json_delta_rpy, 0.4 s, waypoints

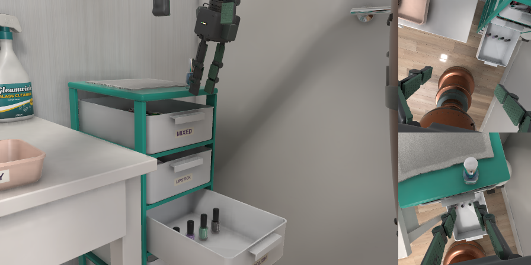R 716 -229 870, 26 0 -96, 0 -100 0, 45. L 510 18 1002, 0 0 -100, 0 -100 0, 138. Camera 128 429 956, 65 -72 -23, -74 -68 3

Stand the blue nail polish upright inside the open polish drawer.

{"right": {"position": {"x": 34.2, "y": -31.1, "z": 59.6}, "rotation": {"roll": -0.1, "pitch": 0.5, "yaw": -0.1}}, "left": {"position": {"x": 0.4, "y": 0.3, "z": 0.2}, "rotation": {"roll": 0.0, "pitch": -0.1, "yaw": 0.0}}}
